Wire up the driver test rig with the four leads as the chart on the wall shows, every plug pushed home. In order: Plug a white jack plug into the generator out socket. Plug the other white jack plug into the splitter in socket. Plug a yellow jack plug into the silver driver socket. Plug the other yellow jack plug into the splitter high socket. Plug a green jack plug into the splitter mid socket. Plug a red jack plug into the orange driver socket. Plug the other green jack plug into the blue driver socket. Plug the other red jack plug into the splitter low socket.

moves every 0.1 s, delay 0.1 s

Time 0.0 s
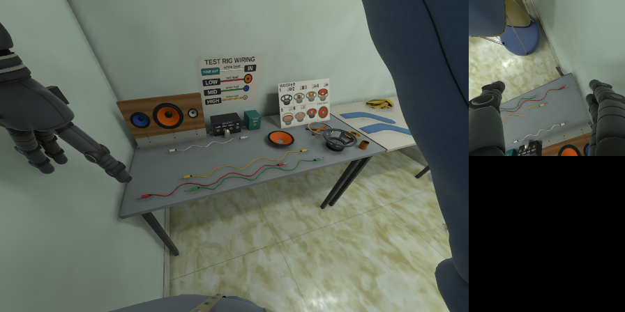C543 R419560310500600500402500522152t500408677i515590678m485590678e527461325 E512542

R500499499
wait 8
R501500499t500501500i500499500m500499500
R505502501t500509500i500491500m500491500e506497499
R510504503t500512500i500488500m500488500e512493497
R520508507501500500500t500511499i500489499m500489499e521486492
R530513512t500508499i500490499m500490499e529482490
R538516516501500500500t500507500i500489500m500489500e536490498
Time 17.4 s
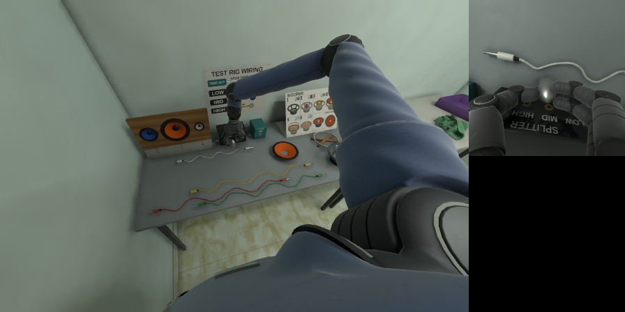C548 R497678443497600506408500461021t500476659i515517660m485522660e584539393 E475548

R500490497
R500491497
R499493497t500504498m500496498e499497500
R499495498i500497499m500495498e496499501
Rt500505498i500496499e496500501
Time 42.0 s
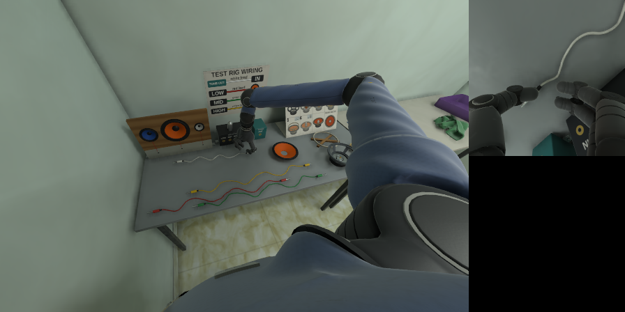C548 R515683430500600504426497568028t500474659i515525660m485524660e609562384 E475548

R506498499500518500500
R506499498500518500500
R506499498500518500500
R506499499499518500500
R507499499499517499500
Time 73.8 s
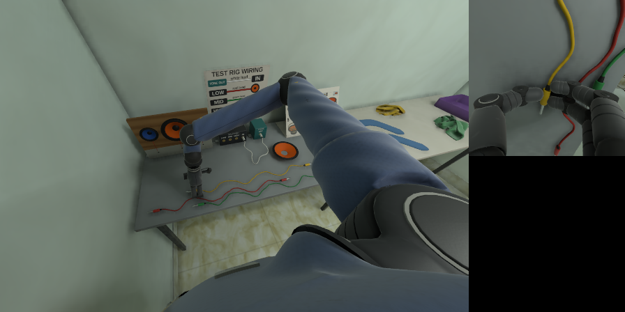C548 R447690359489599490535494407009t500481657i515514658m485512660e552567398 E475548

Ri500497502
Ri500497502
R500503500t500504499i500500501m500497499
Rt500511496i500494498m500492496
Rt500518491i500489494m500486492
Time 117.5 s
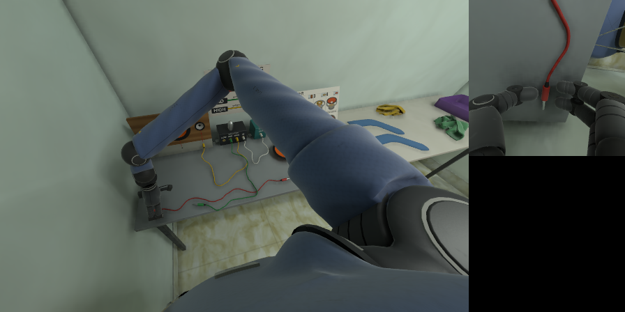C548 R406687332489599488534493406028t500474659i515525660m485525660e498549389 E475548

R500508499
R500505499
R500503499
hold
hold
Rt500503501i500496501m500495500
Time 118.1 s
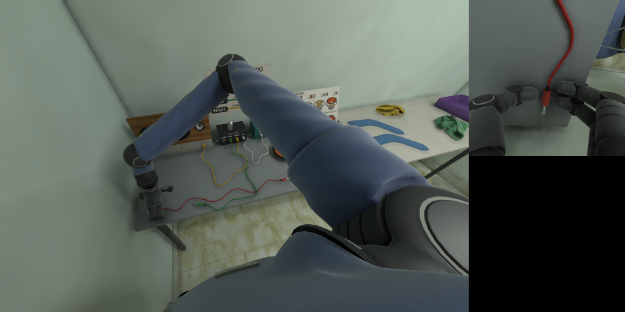C548 R406689332489599489534493406028t500474658i515525659m485525660e497550389 E475548

hold
R500503498t500503501i500496501m500495500
Rt500503501i500496501m500495500
Ri500496501m500495500
Rt500503501i500496501m500495500
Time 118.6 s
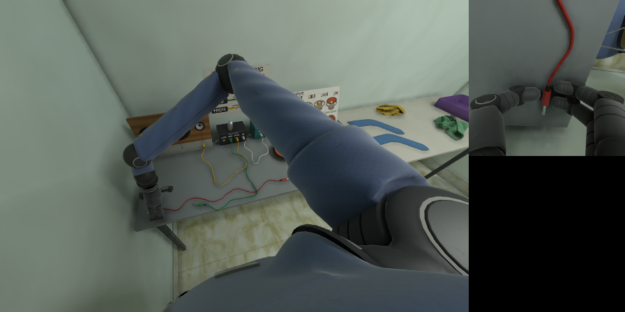C548 R406689332489599489534493406017t500479658i515519659m485517660e497550389 E475548

R500504499t500503501i500496501m500495500
Rt500503500i500496501m500495500
R500503498t500503501i500496501m500495500
Rt500503501i500496501m500495500
Rt500498501m500501500
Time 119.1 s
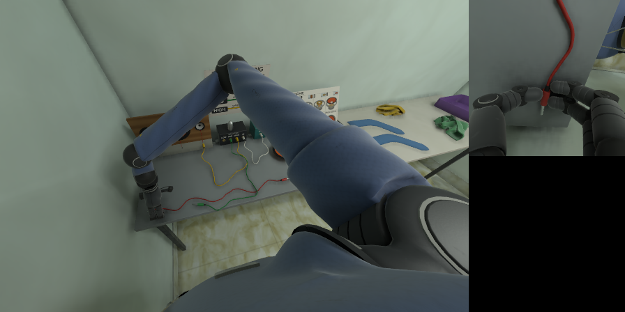C548 R406689332489599489534493406008t500482658i515514659m485511661e497550389 E475548

Ri500496501
hold
R500503499500500500500t500499501
Rt500504499i500499500m500496498
Rt500511495i500494497m500490495
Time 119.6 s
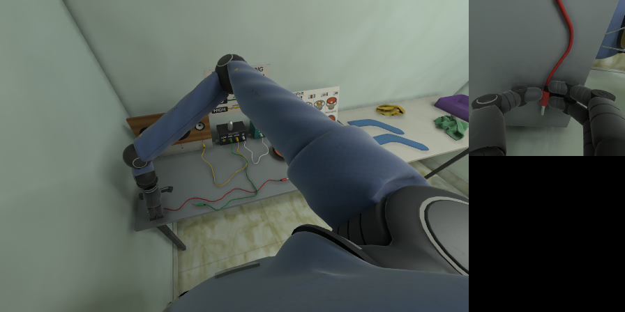C548 R406689332489599489534493406008t500481658i515511658m485513660e497550389 E475548

R500504500t500518491i500489494m500485492
R500503499t500518490i500487494m500485492
Ri500487494
Rt500517490m500484492
Ri500487494
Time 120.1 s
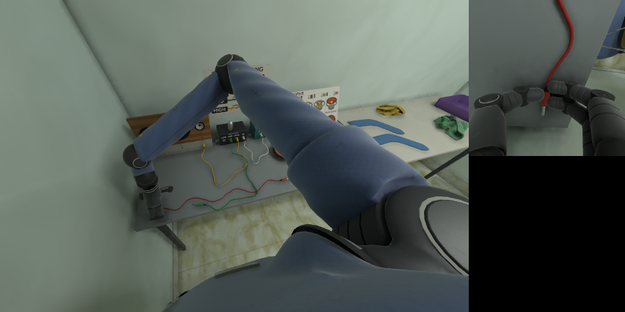C548 R406689332489599489534493406004t500484657i515510658m485511660e497550389 E475548

Rt500518490
hold
R500499499500500500500
R500498499
R500494500500501500500t500518489i500486493m500483491
R500487501500502500500t500517490i500487493m500484491
R500480507501505499500t500514492i500489495m500486493
R499477513502508497500
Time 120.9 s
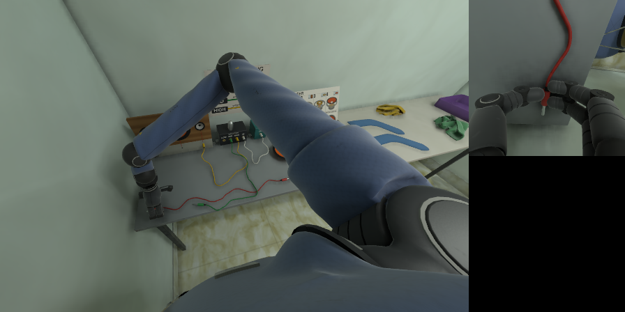C548 R406685334489599490531494405004t500484658i515510659m485511660e499547390 E475548

R498475521502512496500
R498475526503515496500t500515491m500486492
R499476529503517495500i500488494e499481498
R498475531503518495500t500517489i500487492m500484491e499481498
R498477531503519495500t500519488i500486491m500483490e499484498
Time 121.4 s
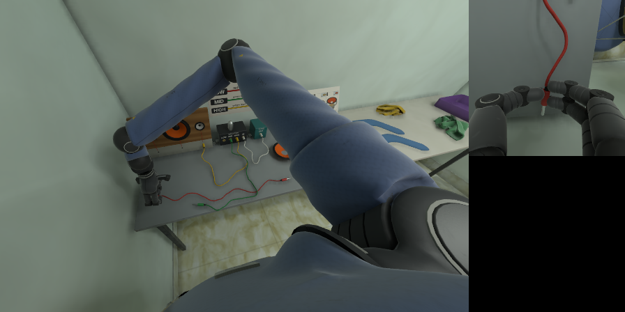C548 R406673347494600496506496400004t500484659i515510660m485511661e500537389 E475548

R499480531502519495500i500485491m500482489
R501486530501518496500
R503491532501518497500i500486492m500483490
R505496532501519498500t500515491i500489494m500486492
R506499532501519499500t500514492m500486493
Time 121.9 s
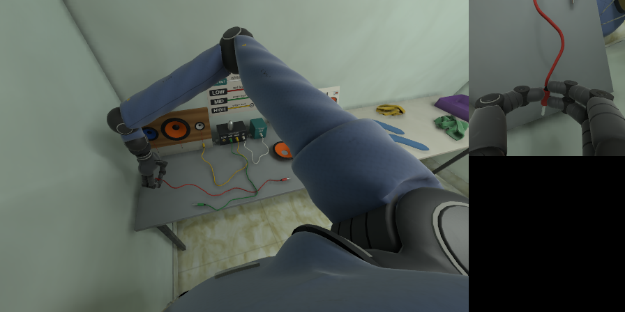C548 R407665366500600499468499405004t500484659i515510660m485511661e503534390 E475548

R507500532500519500500
R507500531500519500500e513506505
R507500531501519500500
R506501531501519500500t500515491
R508503530501519501500
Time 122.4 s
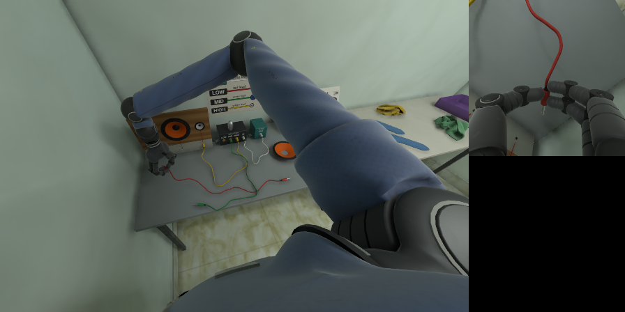C548 R411667383500600499437500422004t500484659i515510660m485511661e510538393 E475548

R510505529502519502500
R512507527504518502500
R513510526505518503500
R513511524505518503500t500516491m500486492e515511504
R514512524505518502500t500517489i500487493m500484491e515511504
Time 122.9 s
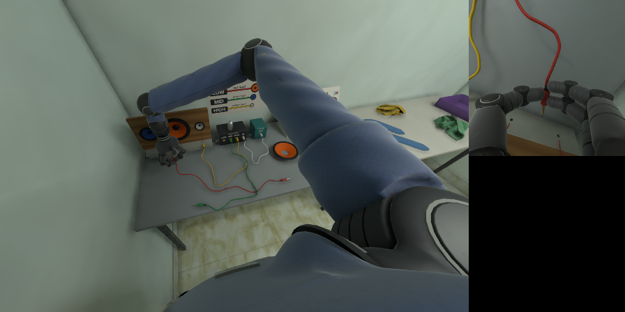C548 R417672398497600506415500448004t500484659i515510660m485511661e520543396 E475548

R512511524505516502500t500519488i500485492m500483490e512512503
R509513522505512502500t500520487i500485491m500482489e508511502
R505512520504508501500t500519488m500483490
R500509517502505500500t500516491i500488494m500485492
R498508512t500515491
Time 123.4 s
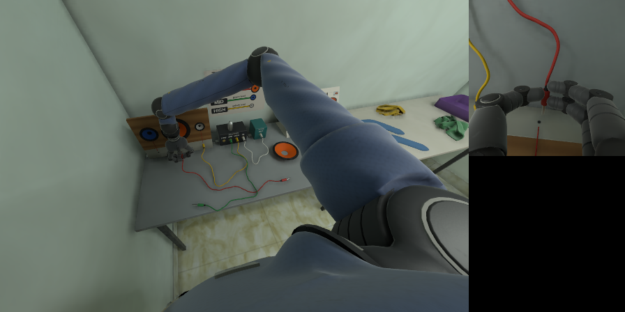C548 R421679410496599513406501466004t500484659i515510660m485511661e523549396 E475548

R498505507501501500500i500489494m500486492
R499502503
Rt500512493i500491495m500488494
Rt500510495i500493496m500490495
Rt500508496i500495497m500492496
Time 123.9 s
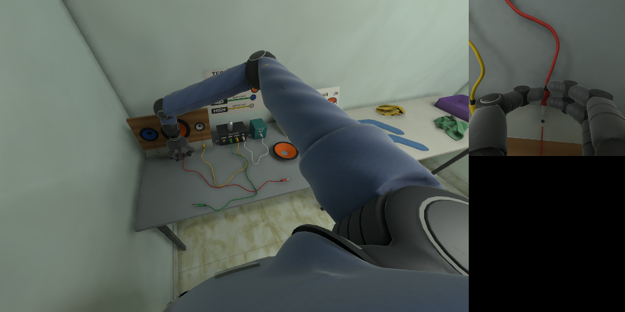C548 R421681413497599513406501467004t500484659i515510660m485511662e522550396 E475548

Rt500505497i500497498m500494497
hold
hold
R499498500
R498498502
R497497503
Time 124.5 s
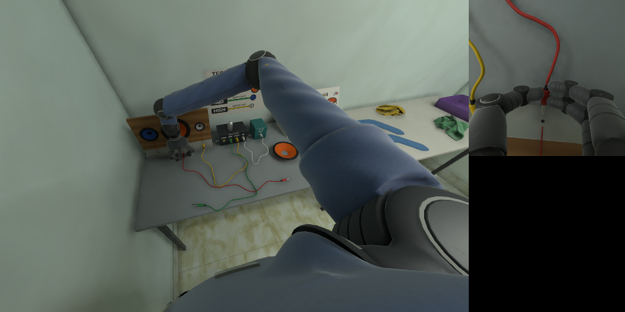C548 R420681413497599513406501467005t500484659i515511661m485511662e522550396 E475548

R497497504499501500500
R497497504
R497498503
R497498503
R497498504
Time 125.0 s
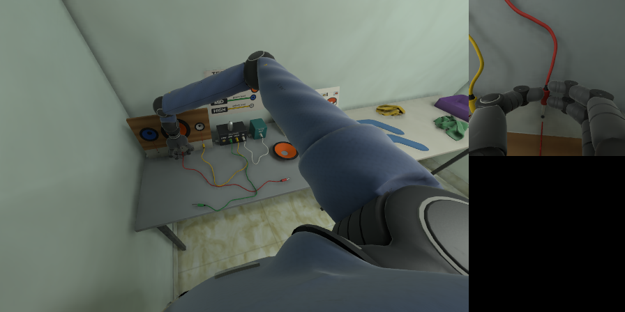C548 R419680416497599512405501468005t500484659i515510661m485511662e521550396 E475548

R498498504
R498498504
R498498504
R498498504
R498498504
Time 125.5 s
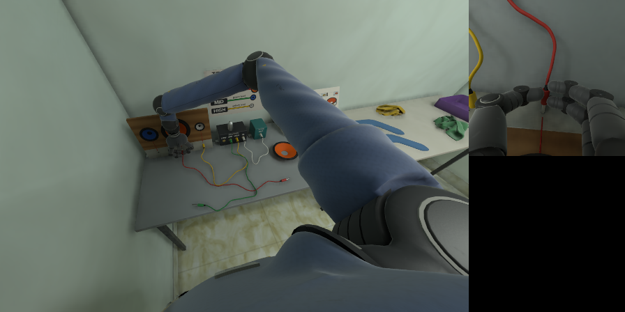C548 R418680419497599512405501468005t500484659i515510660m485511662e520550396 E475548

R498498504
R498498503
R499499502500501500500
Rt500506497i500496498
Rt500507497m500493497
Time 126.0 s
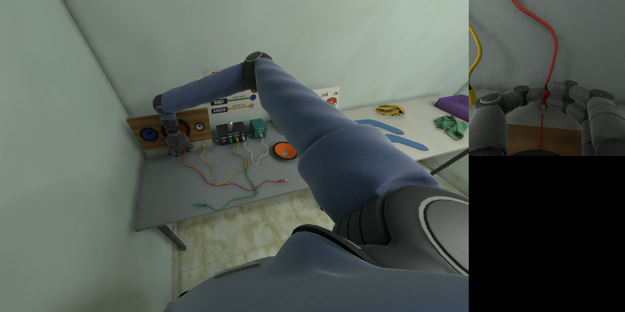C548 R418680420497599512405501468005t500484659i515510660m485511662e519551396 E475548

Rt500507496i500495497m500493496
R499498502t500508496m500492496
R498497505
R498497507
R498497506t500509495i500494497m500491495
R498497507
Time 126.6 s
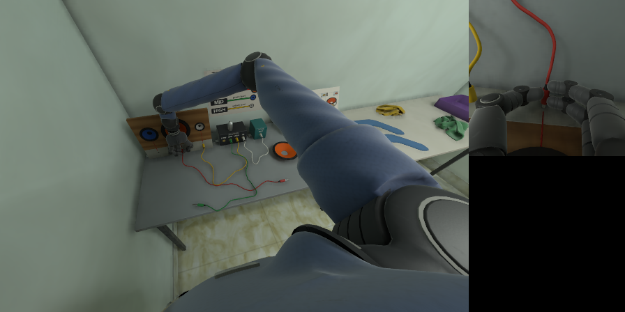C548 R417680422497599512405501468004t500484660i515510660m485511662e518551395 E475548

R498497509
R497497509t500511494i500493497m500490495
R497497510
R497498509t500512493i500492496m500489494
R497497510
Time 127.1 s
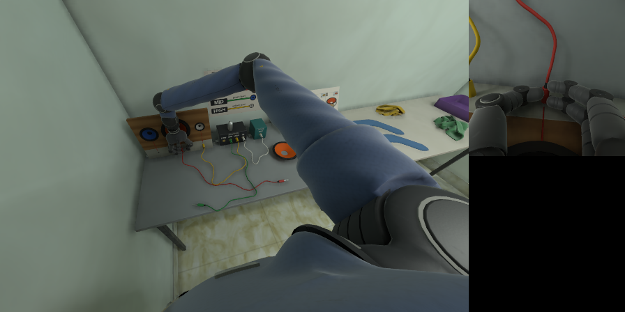C548 R417680425497599512405501468004t500484660i515510660m485511662e517551395 E475548

R498497509
Rt500513492i500491495m500488493
R498497507
R499498504e497497500
R499498502t500515491m500487492
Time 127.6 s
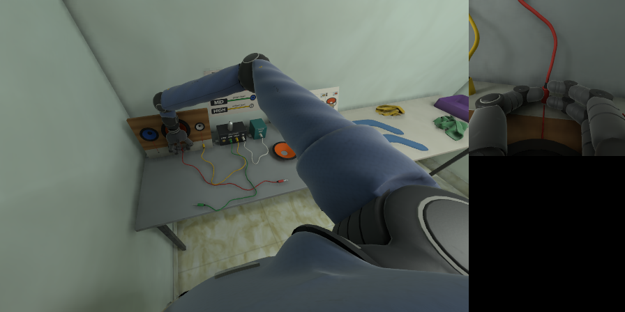C548 R416680426497599512405501468004t500483660i515510660m485511662e517551396 E475548

Ri500490494
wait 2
R500498501t500514491i500491495m500488493
R500498499t500505495i500501498m500498496
Rt500494499i500511500m500510498
R500497499t500490500i500515500m500514498
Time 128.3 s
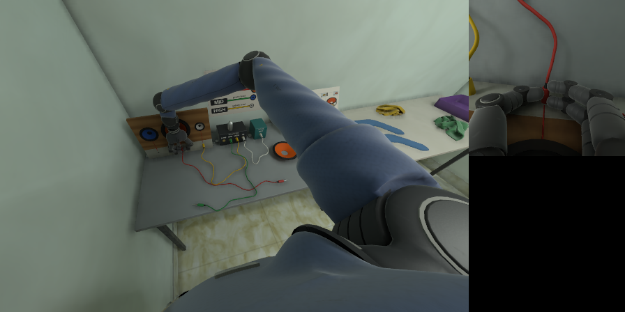C548 R417680425497599512405501468007t500483658i515512659m485512660e517550395 E475548

R500494498500500500500t500489502i500514502m500515500
R501492496t500494500i500507501m500512501
R503488491m500508500
R506484485t500500499m500501500
R510482477500499500500m500497500
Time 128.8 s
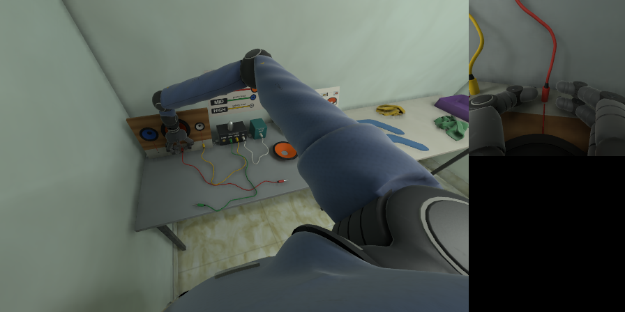C548 R418675422497599512405501468031t500473659i515524660m485529660e520547396 E475548

R513483470500498500500
R517487464499494500500m500497500e520491503
R519493461499490500500e522492503
R520497461499487500500e523496503
R519500461499484500500e522499503
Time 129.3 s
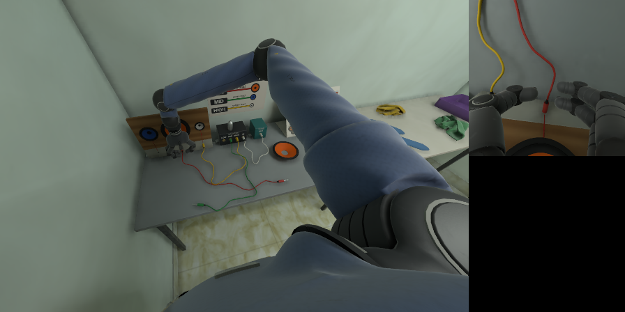C548 R426669406494599512409500458029t500473659i515524660m485525660e532541397 E475548

R519502461499482500500e520498502
R518502461499481500500
R518501461499482501500
R518500462499482501500
R519502462499482500500
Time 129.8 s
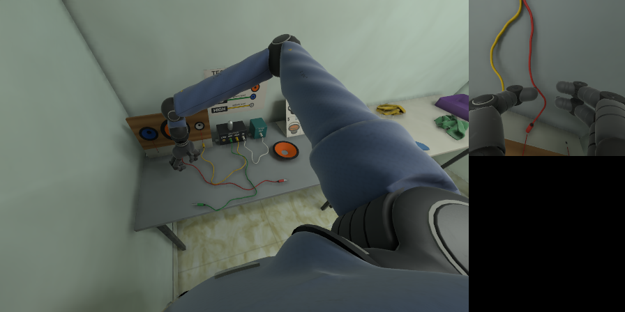C548 R436670385489599509428498431029t500473659i515524660m485525660e542540398 E475548

R518502462499482500500e516500501
R518501462499482501500e515499500
R518501462498481501500e515501500
R518501462498481500500
R518501462499482500500
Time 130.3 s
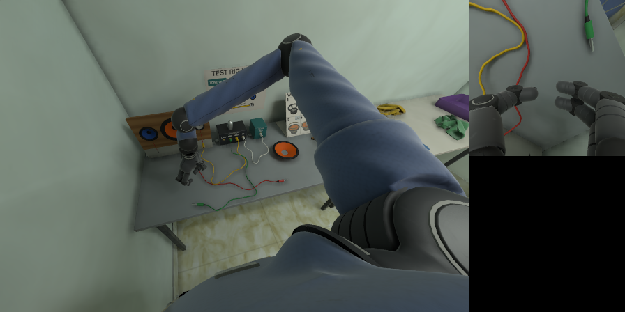C548 R446671366486599503456497411029t500473659i515524660m485525660e549540399 E475548

R519503462499482500500
R518504463498482500500e509506500
R516508466498482500500e507508500
R514512468499483500500e506510501
R513515473499485500500e506513501
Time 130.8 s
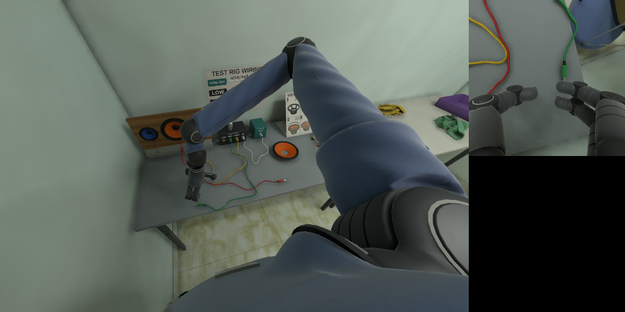C548 R456675345485599496490495401029t500473659i515524660m485525660e551543399 E475548

R510516479499487500500
R506514485499490500500
R504509490499494500500
R501503496
hold
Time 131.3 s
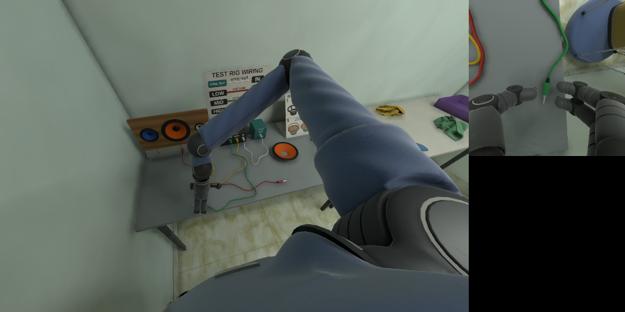C548 R459683338486599492506493400029t500473659i515524660m485525660e551550399 E475548

hold
hold
R500502498
R501506498500502500500
R501509498
R500511498501502500500
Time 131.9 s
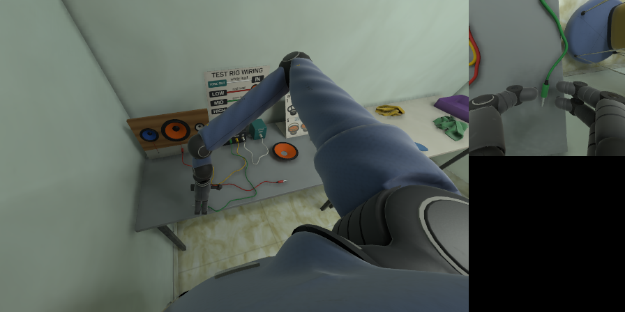C548 R459685338486599492504493400029t500473659i515524660m485525660e552553399 E475548

R500511498
R499509498500501500500
R499507499
R500505499
hold
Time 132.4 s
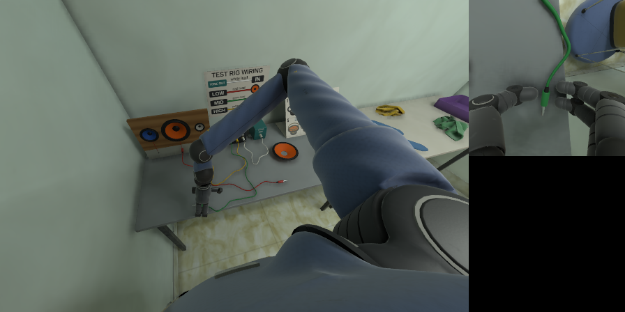C548 R459690338486599493502493400028t500474658i515525660m485525660e551557399 E475548

hold
Rt500503501i500496501m500496500
R499503499t500504501m500495500
R498503499
Rt500503501i500496501m500495500
